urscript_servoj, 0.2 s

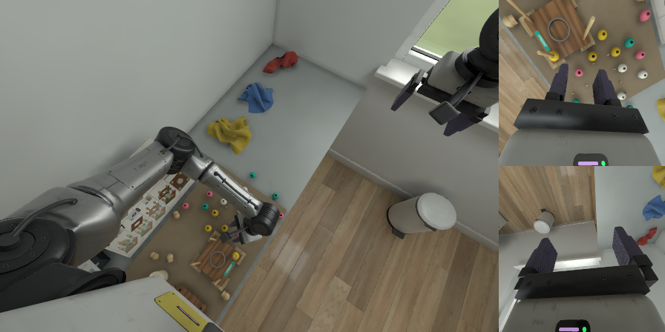R joints 97 23 -86 75 95 -98 53, 611 -109 1448, 0 0 -100, 0 100 0, 94. L joints 48 23 -105 102 68 -94 49, 238 107 1013, -41 35 -84, 64 77 0, 43. Torso joints 745. Base. Camera 207 32 1790, 31 21 -92, 56 -83 0
servoj([1.6998, 0.3944, -1.5013, 1.3169, 1.6563, -1.7147, 0.9327]) # right
rq_move(0) # right
servoj([0.8331, 0.3962, -1.8240, 1.7814, 1.1884, -1.6374, 0.8584]) # left
rq_move(138) # left
set_torso([0.745])
set_base([0.000, 0.000, 0.0000])

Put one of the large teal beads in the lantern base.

servoj([1.6999, 0.3943, -1.5014, 1.3164, 1.6565, -1.7155, 0.9324]) # right
servoj([0.8309, 0.4652, -1.7733, 1.6892, 1.1366, -1.5054, 0.7906]) # left
set_base([0.000, 0.000, -0.0001])
